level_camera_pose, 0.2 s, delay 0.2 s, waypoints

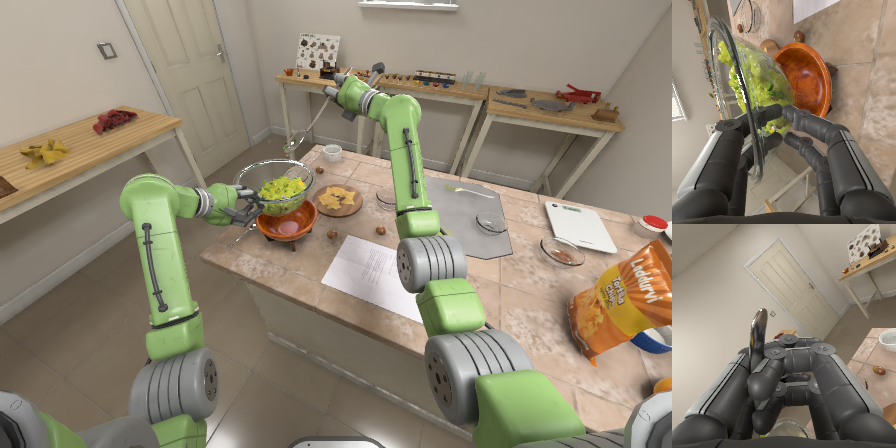R -19 214 729, -61 0 79, 59 67 45, 0, tips 20 26 116, 18 -12 78, -18 -15 81, -18 19 115. L -216 436 500, 40 64 66, -33 77 -55, 0, tips 19 5 145, 18 -10 147, -18 -11 147, -18 8 146. Base. Head 0 45. Camera 647, 0 71 71, 100 0 0
R495554432439500579559567545000t500500500i500500500m500500500r500500500 L446609375540564566467577445000t500500500i500500500m500500500r500500500 B500500500 E500500

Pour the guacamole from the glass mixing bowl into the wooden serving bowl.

R495553432439501579559567545000t499506490i500495501m500497506r500507487 L445608375541561567469579447000t500472481i500544467m500542469r500458468 B506473550 E502500
